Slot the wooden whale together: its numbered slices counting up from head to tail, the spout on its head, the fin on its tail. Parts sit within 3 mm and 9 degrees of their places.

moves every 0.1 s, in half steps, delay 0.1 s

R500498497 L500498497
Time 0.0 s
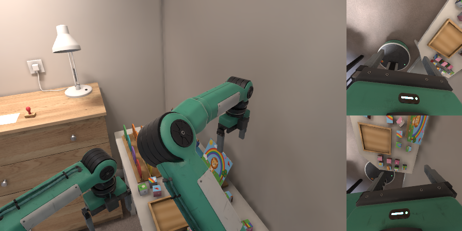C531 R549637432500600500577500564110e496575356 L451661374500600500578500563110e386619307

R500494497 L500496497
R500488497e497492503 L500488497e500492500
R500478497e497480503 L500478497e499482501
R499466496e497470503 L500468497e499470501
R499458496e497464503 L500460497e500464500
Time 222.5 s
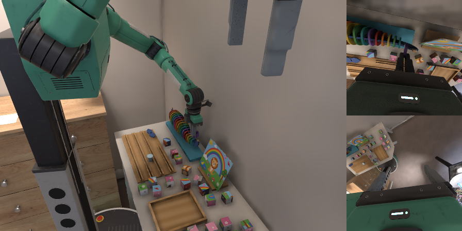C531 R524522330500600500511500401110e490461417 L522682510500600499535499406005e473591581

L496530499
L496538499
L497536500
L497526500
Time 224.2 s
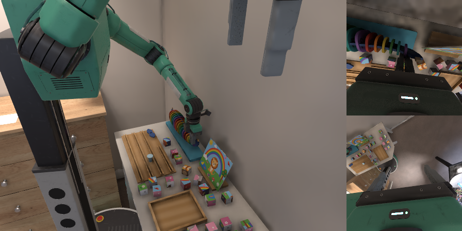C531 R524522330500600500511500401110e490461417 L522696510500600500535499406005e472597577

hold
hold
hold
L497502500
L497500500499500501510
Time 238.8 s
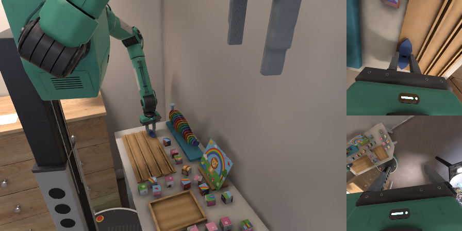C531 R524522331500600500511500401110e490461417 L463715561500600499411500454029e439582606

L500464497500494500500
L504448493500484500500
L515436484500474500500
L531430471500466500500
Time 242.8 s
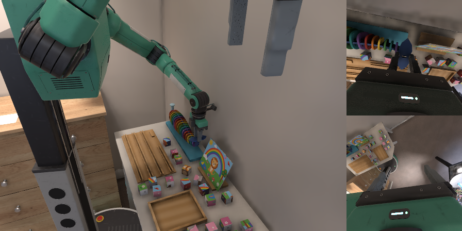C531 R524522330500600500511500401110e490461417 L528685505500600499534499406029e474596575

L500502500
L501502501
L501504501
hold
L501502501
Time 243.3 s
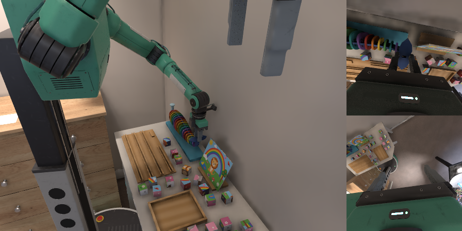C531 R524522330500600500511500401110e490461417 L528685505500600499534499406029e475596574

hold
L499504501
L499506501
L499508501
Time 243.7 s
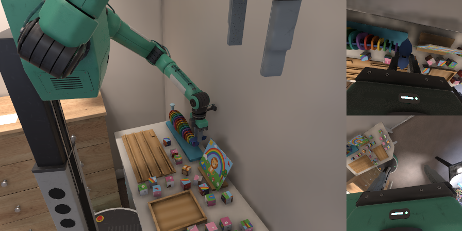C531 R524522330500600500511500401110e490461417 L528686505500600499534499406029e475596574

hold
L499504501
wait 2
L499508501
L497512500
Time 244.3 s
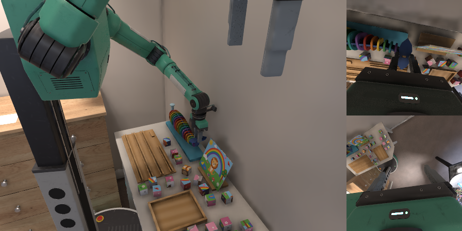C531 R524522330500600500511500401110e490461417 L528686505500600499534499406029e475597574

L497514500
L497514500
hold
hold
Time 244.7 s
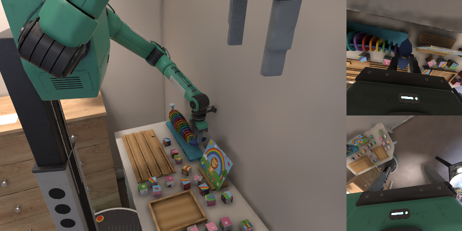C531 R524522330500600500511500401110e490461417 L528688505500600499534499406029e474598573

hold
L497506503
L496502501500500500513
L496500501
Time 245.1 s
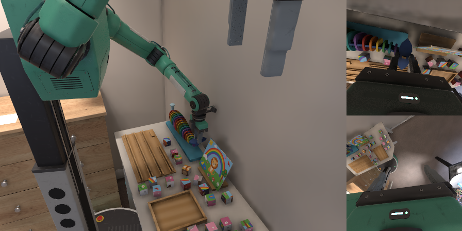C531 R524523330500600500511500401110e490461417 L528688505500600499534499406029e474598573

hold
hold
hold
L499486499
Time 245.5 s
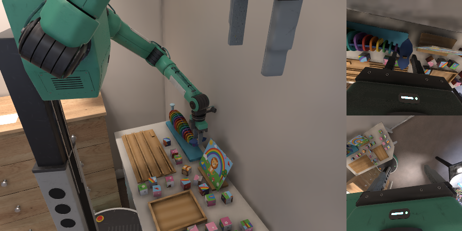C531 R524522330500600500511500401110e490461417 L528688505500600499534499406042e474598574

L499472499
L494450497
L484436496500500500509e504476521
L460436486e499478524
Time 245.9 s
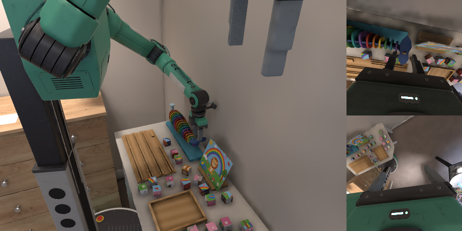C531 R524522330500600500511500401110e490461417 L527681505500600499535499406042e474596576

L436448477500500500510e490488521
L419460471
L416466468500500500508
L419470471
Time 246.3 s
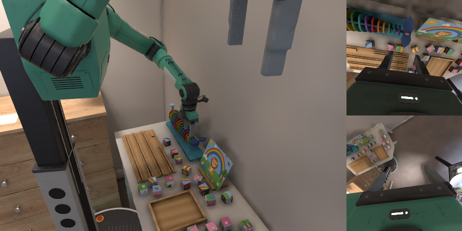C531 R524522330500600500511500401110e490461417 L514671500500600499535499406068e472593581

L426474472
L445482479
L466488486
L483494495
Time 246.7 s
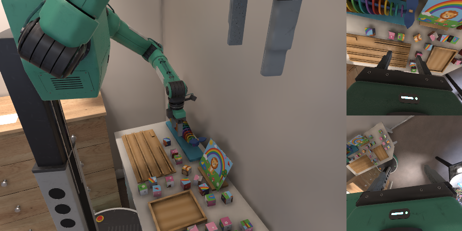C531 R524522330500600500511500401110e490461417 L500666495501600499535499406068e468595582

L493498499500500500503
hold
hold
hold
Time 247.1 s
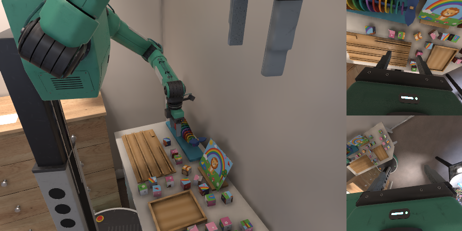C531 R524522330500600500511500401110e490461417 L500666495501600499535499406071e468595582

hold
hold
hold
hold
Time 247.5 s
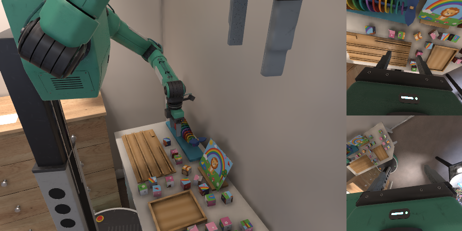C531 R524522330500600500511500401110e490461417 L500666495500600499535499406071e468595582

hold
hold
hold
hold
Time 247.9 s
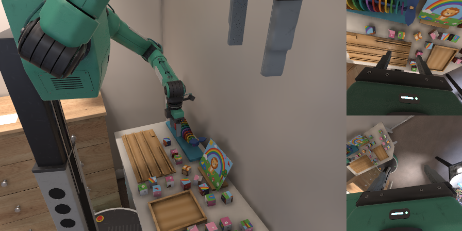C531 R524522330500600500511500401110e490461417 L500666495500600499535499406071e468595582

done
